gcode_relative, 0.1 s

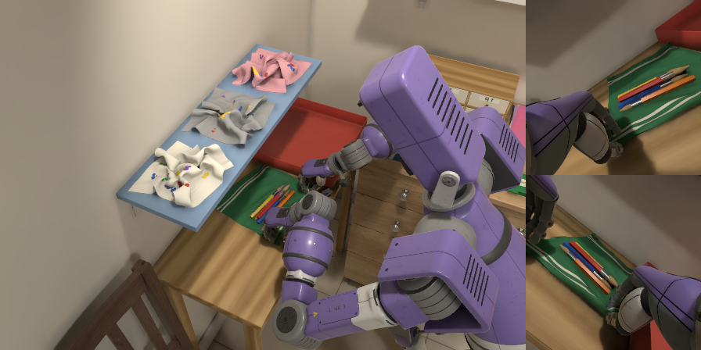R 480 -194 23, 10 1 -99, 99 7 10, 0, tips 16 43 122, 22 56 125, 4 55 124, -12 52 122. L 490 1 31, 5 0 -100, -100 -4 -5, 12, tips 14 -33 124, 22 -61 126, 4 -60 125, -12 -60 122. Base. Camera 117 732 1168, 34 -59 -73, -89 -46 -4

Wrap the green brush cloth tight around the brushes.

T2 G91 G1 X3.5 Y-0.9 Z-0.6 A0.0 B0.6 C-0.3 S19.7
T2 M100 (thumb) 0.1 1.2 0.0
T2 M100 (index) -0.6 -1.1 -0.7
T2 M100 (middle) 0.0 -1.5 0.1
T2 M100 (ring) 0.0 -1.2 0.0
